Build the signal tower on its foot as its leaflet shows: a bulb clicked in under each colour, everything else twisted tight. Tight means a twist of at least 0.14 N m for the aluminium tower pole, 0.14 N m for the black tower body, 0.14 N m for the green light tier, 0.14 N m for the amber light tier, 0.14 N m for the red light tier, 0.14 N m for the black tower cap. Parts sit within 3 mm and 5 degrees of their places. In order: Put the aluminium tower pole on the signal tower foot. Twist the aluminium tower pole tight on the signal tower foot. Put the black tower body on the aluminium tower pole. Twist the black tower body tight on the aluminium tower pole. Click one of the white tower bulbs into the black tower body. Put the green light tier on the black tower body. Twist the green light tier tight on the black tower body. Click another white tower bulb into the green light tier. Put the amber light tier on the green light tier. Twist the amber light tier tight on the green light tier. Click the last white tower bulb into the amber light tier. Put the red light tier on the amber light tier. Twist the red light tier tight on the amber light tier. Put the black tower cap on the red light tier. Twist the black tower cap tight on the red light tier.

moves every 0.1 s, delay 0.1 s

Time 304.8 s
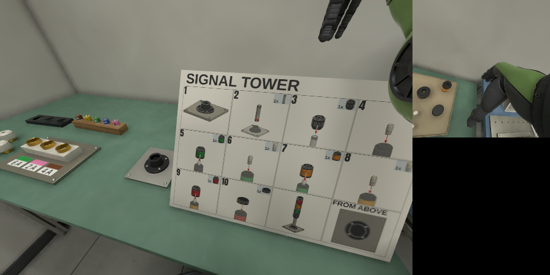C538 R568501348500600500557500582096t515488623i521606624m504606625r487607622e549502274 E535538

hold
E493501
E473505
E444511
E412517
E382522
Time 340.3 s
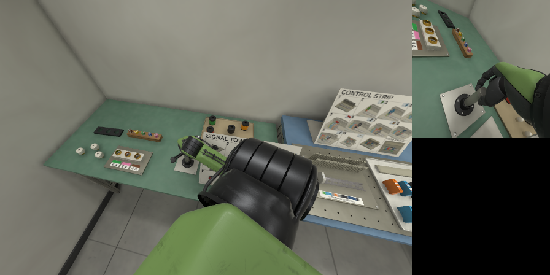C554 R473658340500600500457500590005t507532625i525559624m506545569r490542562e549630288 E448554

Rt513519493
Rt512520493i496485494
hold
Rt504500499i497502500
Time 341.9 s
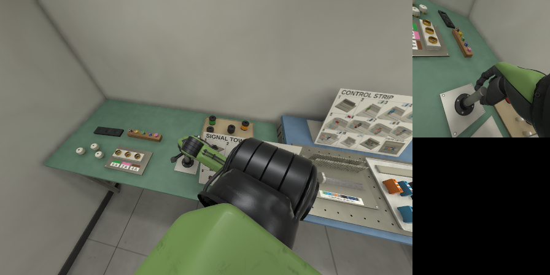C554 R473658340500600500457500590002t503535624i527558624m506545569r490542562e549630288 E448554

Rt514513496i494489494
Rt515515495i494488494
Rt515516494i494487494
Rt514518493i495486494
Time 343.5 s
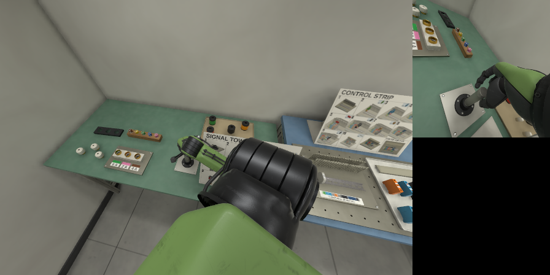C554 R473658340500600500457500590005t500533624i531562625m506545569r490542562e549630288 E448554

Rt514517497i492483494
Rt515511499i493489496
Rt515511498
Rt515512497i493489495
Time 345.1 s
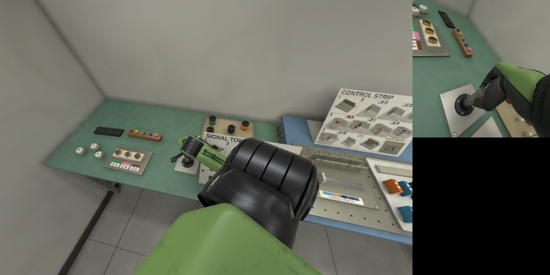C554 R473658340500600500457500590015t514527624i517569624m506545569r490542562e549630288 E448554

Rt487508500i513493500
Rt496510500i504491499
Rt507514499i496487497
Rt513517497i491483495
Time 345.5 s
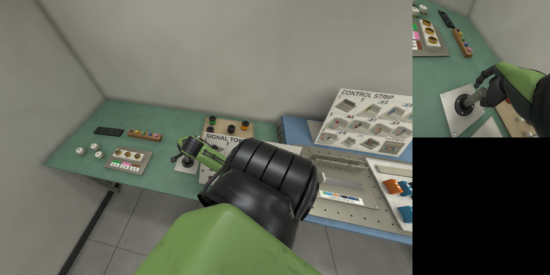C554 R473658340500600500457500590003t500534624i531560624m506545569r490542562e549630288 E448554

Rt516512498i493488496
hold
Rt515512497i494489495
Rt515514496
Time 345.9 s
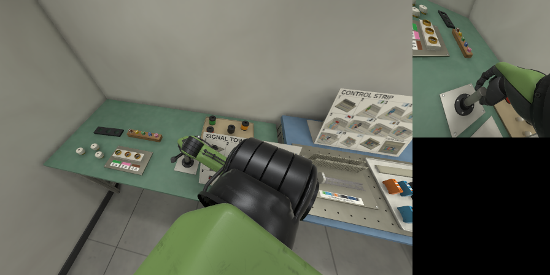C554 R473657340500600500457500590003t504534625i527558624m506545569r490542562e549630288 E448554

Rt515515495i494488494
Rt515516494i494487494
R499500500t515518493
Ri496484494
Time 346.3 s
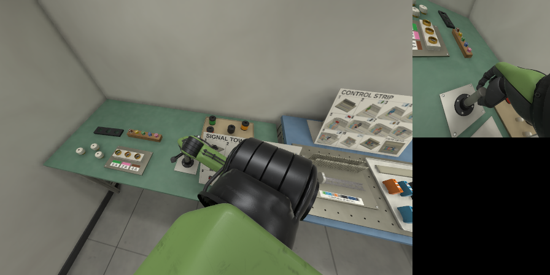C554 R473658340500600500457500590008t509531625i521562625m506545569r490542562e549630288 E448554

hold
Rt504501499i497502500
R500500499t502498499i499504500
Rt501496499i499506500
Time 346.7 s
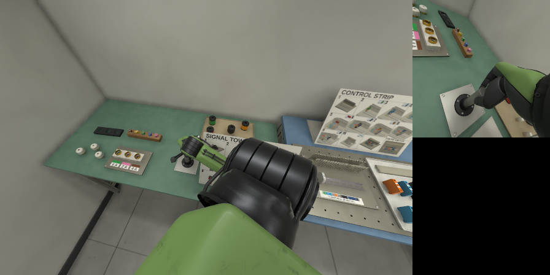C554 R473658340500600500457500590011t516529625i515564625m506545569r490542562e549630288 E448554

Rt497497500i502504500
Rt491499500i508501500
Rt485504500i514496500
Rt485508500i514493500
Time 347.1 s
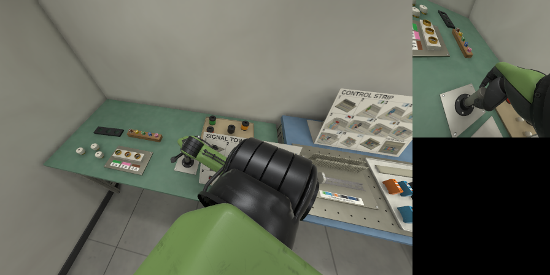C554 R473658340500600500457500590016t511526624i520569625m506545569r490542562e549630288 E448554

Rt492509500i508491500
Rt502512499i499488498
Rt512516498i493484495
Rt514517497i492484494
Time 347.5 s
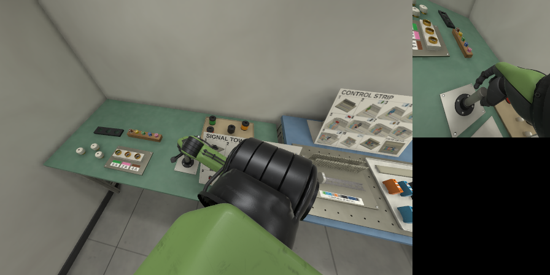C554 R473658340500600500457500590001t501535624i529557624m506545569r490542562e549630288 E448554

Rt516511498i494489495
Ri494489495
Rt515512496i493489494
Rt515514495i493488494
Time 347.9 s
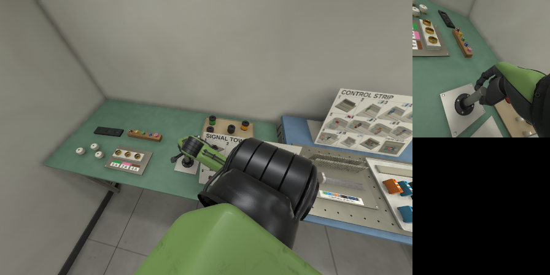C554 R473658340500600500457500590002t504534625i527558624m506545569r490542562e549630288 E448554

R499500500t515516494i493488494
Rt514517494i494486494
Rt513519493
Rt512520493
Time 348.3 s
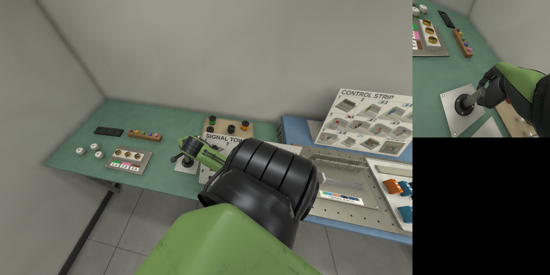C554 R473658340500600500457500590008t509531624i521562625m506545569r490542562e549630288 E448554

Ri499483494
Rt503499499i497503500
Rt502496499i498506500
Rt499496499
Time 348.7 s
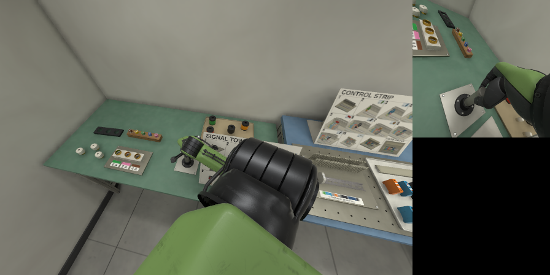C554 R473658340500600500457500590011t516529624i515565625m506545569r490542562e549630288 E448554

Rt494498500i506503500
Rt487502500i511498500
Rt484506500i515494500
Rt488509500i511492500
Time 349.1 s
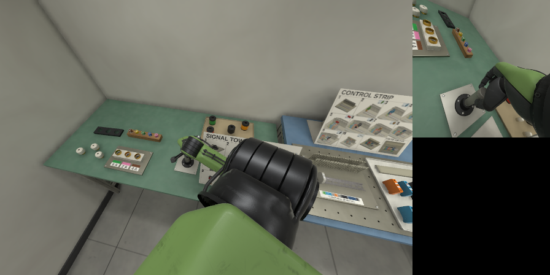C554 R473658340500600500457500590014t508527624i523568625m506545569r490542562e549630288 E448554

Rt498511500i503490499
Rt509515498i495486496
Rt514517497i491483494
Rt516512498i494489496
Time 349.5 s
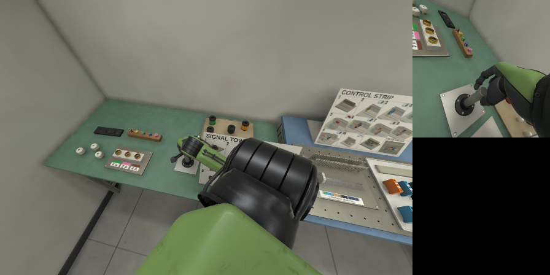C554 R473658340500600500457500590000t502536624i529557624m506545569r490542562e549630288 E448554

Ri494489496
Rt515512497i494489495
Rt515513495i493489494
Rt515515495
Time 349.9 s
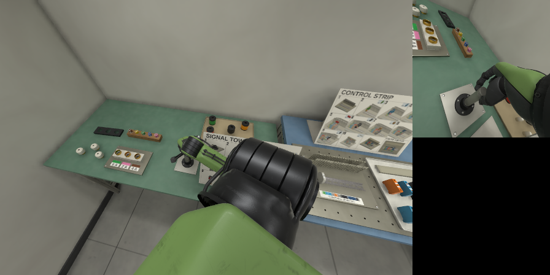C554 R473658340500600500457500590003t504533625i526558624m506545569r490542562e549630288 E448554

Rt515517494i494487494
Rt514518493i495486494
Rt513519493
hold
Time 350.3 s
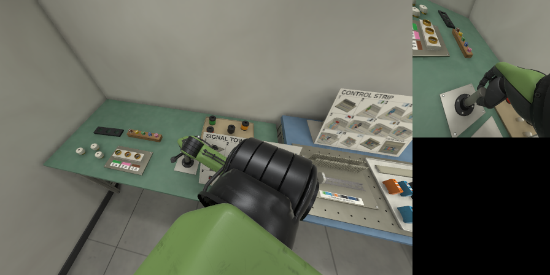C554 R473658340500600500457500590009t512530625i519563624m506545569r490542562e549630288 E448554

Rt503500499i498502500
Rt501497499i498505500
Rt500496499i498505500
Rt497497500i503503500
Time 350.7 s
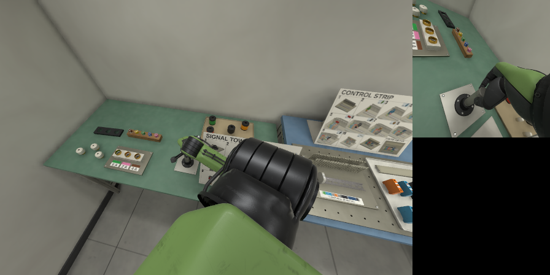C554 R473658340500600500457500590013t516528624i516566624m506545569r490542562e549630288 E448554

Rt490500500i509500500
Rt485505500i514495500
Rt485508500i513493500
Rt494510500i507492500
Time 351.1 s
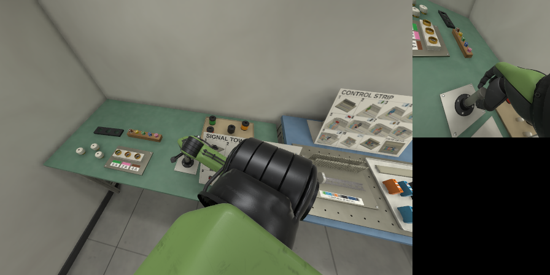C554 R473658340500600500457500590012t505529624i526566625m506545569r490542562e549630288 E448554

Rt505513499i498488498
Rt513516498i492484495
Rt516512498i492487495
hold
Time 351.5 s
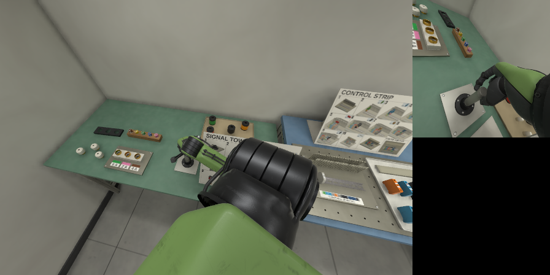C554 R473658340500600500457500590000t502536624i528557624m506545569r490542562e549630288 E448554

Rt515512497
Rt515514496i495489495
Rt515515495i494488494
Rt515516494
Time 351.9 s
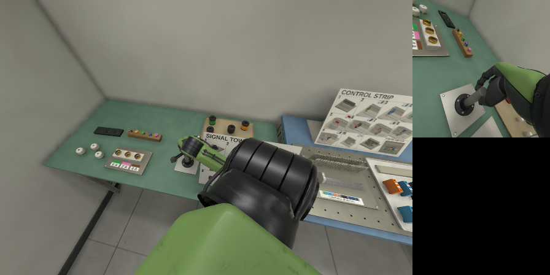C554 R473658340500600500457500590004t506533625i526559624m506545569r490542562e549630288 E448554

Rt514517493i494486493
Rt513519493i495485494
hold
Rt505501499i496502500
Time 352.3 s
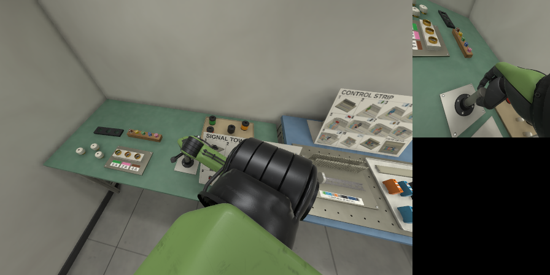C554 R473658340500600500457500590009t513530624i518563624m506545569r490542562e549630288 E448554

Rt503498499i498504500
Rt502496500i499505500
Rt499497500i501504500
Rt492499500i507501500
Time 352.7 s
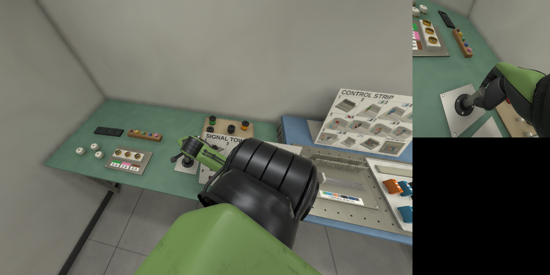C554 R473658340500600500457500590013t516528624i515567625m506545569r490542562e549630288 E448554

Rt486503500i513497500
Rt485507500i515493500
Rt490509500i509492500
Rt500512499i500490498
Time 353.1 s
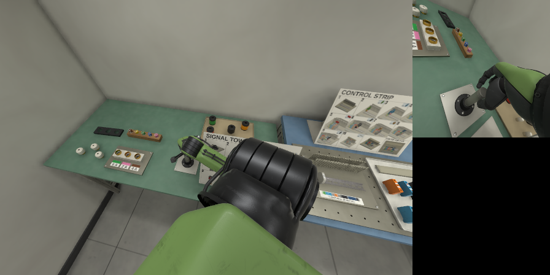C554 R473658340500600500457500590010t502530624i530564625m506545569r490542562e549630288 E448554

Rt509515498i493485496
Rt514517497i492484494
Rt515511498i494489496
Rt515512498
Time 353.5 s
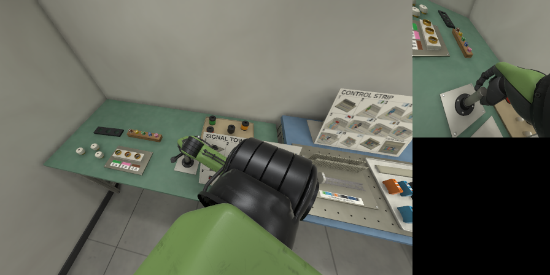C554 R473658340500600500457500590000t502536624i528557624m506545569r490542562e549630288 E448554

Rt515512497i494489495
Rt515514495i494489494
Rt515516494i494488494
Rt514517494i494487494
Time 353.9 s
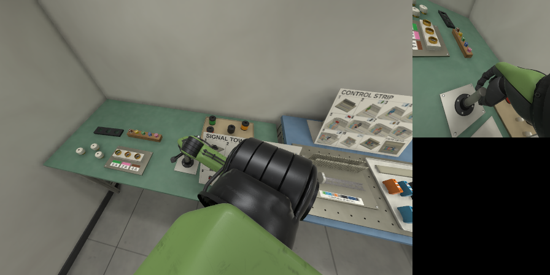C554 R473658340500600500457500590005t506532625i524560624m506545569r490542562e549630288 E448554

Rt513518493
Rt512520493i497484494
Ri499484494
Rt504517494i500486495
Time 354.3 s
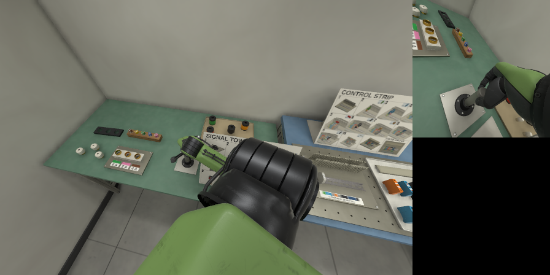C554 R473658340500600500457500590009t514530625i517563624m506545569r490542562e549630288 E448554

Rt502506497i499496498
Rt502497499i499505500
Rt502496500i499505500
Rt501497500
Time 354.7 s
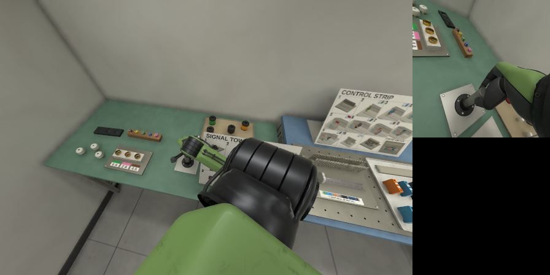C554 R473658340500600500457500590012t516528624i515566624m506545569r490542562e549630288 E448554

Rt499498500i500502500
Ri501501500
Rt501500500i500499500
Rt500500501i500500501m500500502r500500501
Rt499499501r500498504
Rm500498505
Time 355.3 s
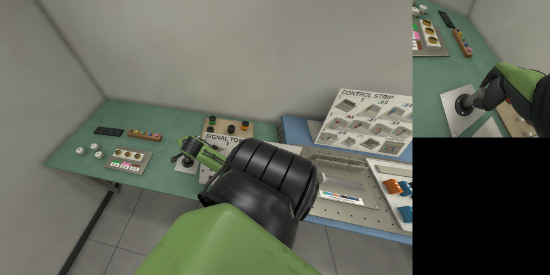C554 R473658340500600500457500590016t516526624i515569625m506545570r490541563e549630288 E448554

Rt499505500i500496500m500499504r500499503
Rm500499503
Rt500506500i500495500
Rt499500500i500496500
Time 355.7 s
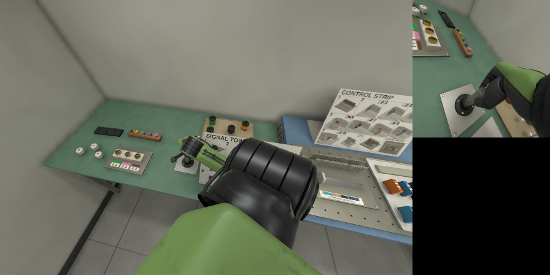C554 R473658340500600500457500590011t515529625i515566626m506543574r490540566e549630288 E448554

Rt500502499i500499499
Rt500508498i500494498m500500499r500500499
Rt501514496i501489497m500500497r500500497
Rt501517495i502485496
Rm500500497r500500497
Rt501517495i502485495m500500497r500500497
